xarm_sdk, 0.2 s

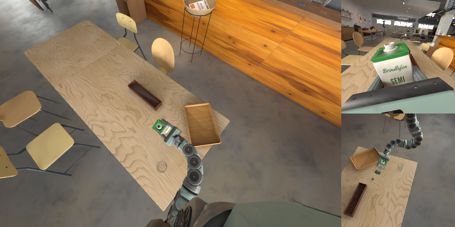R 462 -174 204, 97 -5 -25, 4 -95 31, 67. Base. Camera 258 -44 947, 26 -30 -92, -75 -66 0
arm.set_servo_cartesian([462.3, -174.1, 203.6, 128.3, -66.4, 51.4])
arm.set_gripper_position(515)
base.move(0.0, 0.0, 0.0)

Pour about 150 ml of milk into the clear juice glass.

arm.set_servo_cartesian([420.1, -148.5, 198.5, 122.4, -63.8, 57.2])
arm.set_gripper_position(438)
base.move(0.0, 0.2, 0.0)
